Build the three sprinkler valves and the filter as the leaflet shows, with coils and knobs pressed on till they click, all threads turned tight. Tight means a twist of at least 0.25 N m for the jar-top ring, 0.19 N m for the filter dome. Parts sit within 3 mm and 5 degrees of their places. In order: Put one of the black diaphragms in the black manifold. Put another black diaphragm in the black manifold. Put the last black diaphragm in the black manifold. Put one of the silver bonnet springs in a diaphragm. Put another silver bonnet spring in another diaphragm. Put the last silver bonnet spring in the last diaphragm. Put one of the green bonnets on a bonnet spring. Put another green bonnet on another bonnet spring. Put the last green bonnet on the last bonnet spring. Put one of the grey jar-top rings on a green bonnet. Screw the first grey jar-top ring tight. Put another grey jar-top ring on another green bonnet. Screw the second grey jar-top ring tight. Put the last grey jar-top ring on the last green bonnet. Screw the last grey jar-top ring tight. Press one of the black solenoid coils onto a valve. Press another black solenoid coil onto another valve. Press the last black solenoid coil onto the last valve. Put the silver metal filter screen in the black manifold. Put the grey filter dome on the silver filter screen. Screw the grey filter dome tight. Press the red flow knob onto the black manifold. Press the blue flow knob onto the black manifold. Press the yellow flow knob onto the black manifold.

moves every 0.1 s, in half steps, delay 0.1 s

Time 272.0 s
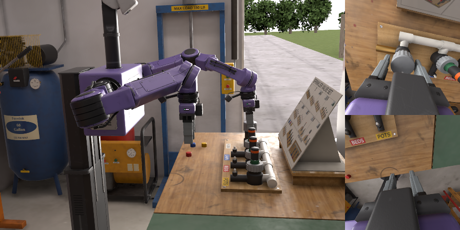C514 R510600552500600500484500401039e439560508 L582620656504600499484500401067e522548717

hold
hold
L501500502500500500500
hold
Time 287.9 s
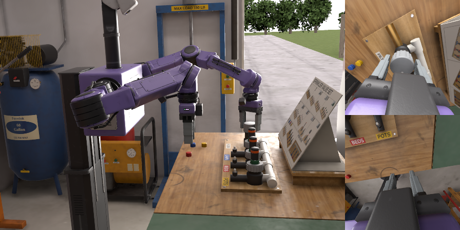C514 R510600552500600500484500401039e439560508 L582622656500600500571500429067e522544710

L500500500500500500460
L500500500500500500490
L500500500500502500490
L500500500500518500490e501508508
L500500500500556500500
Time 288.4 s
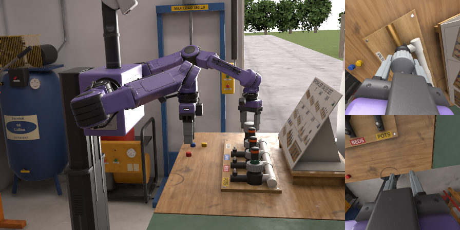C514 R510600552500600500484500401039e439560508 L582622656500600500571500429057e522544710

L500500500500596500500e506528517
L500500500500618500500
L500500500500626500500
L500500500500626500500e505528513
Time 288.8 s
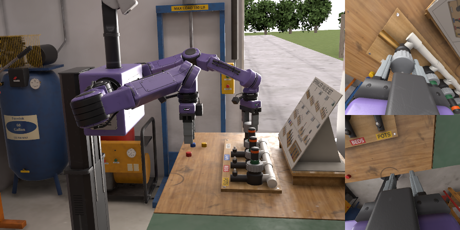C514 R510600552500600500484500401039e439560508 L582622656500600500530500405057e523548713

L500500500500626500500
L500500500500626500500
L500500500500626500500e503528509
L500500500500626500500
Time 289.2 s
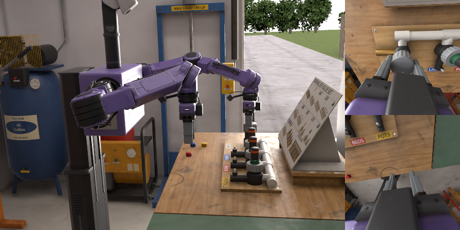C514 R510600552500600500484500401039e439560508 L582622656500600500454500411057e523552715

L500500500500626500500e504532507
L500500500500626500500
L500500500500626500500e501530508
L500500500500626500500
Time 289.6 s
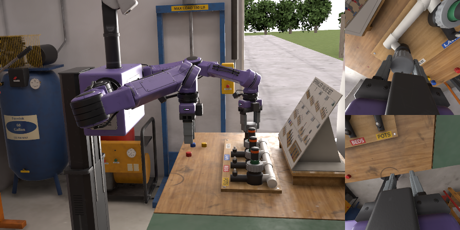C514 R510600552500600500484500401039e439560508 L582622656500600500405500469057e524557717

L500500500500626500500
L500500500500626500500e504526499
L500500500500626500500
L500500500500626500500e501528502
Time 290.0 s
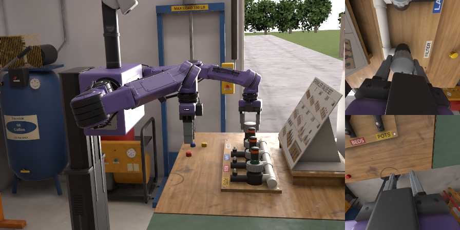C514 R510600552500600500484500401039e439560508 L582622656500600500411500545057e524562717

L500500500500626500500
L500500500500626500500e498528501
L500500500500626500500
L500500500500626500500
